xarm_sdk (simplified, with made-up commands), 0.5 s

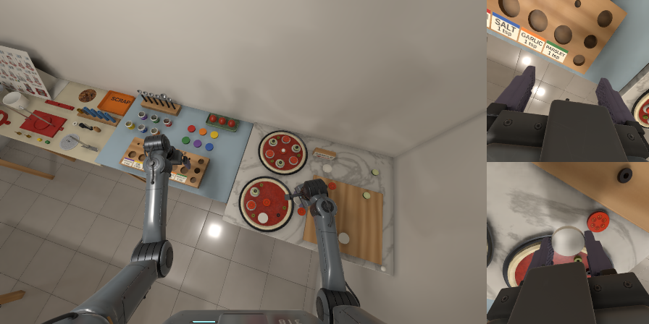R 376 -271 903, -1 -1 -100, -93 -37 1, 49. L 510 303 1007, 0 0 -100, 0 -100 0, 94. Base. Head 0 68. Camera 217 0 1781, 37 0 -93, 0 -100 0
right.set_servo_cartesian([375.9, -270.8, 903.0, 179.5, -0.2, -68.6])
right.set_gripper_position(443)
left.set_servo_cartesian([509.6, 302.9, 1006.8, -180.0, 0.0, 0.0])
left.set_gripper_position(850)
base.move(0.0, 0.0, 0.0)
head.move(0.0, 68.1)

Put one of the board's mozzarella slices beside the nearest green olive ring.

right.set_servo_cartesian([388.7, -193.9, 885.1, 179.7, -0.2, -67.5])
right.set_gripper_position(441)
left.set_servo_cartesian([509.7, 302.8, 1006.8, -180.0, 0.0, 0.0])
base.move(0.0, 0.1, 0.0)
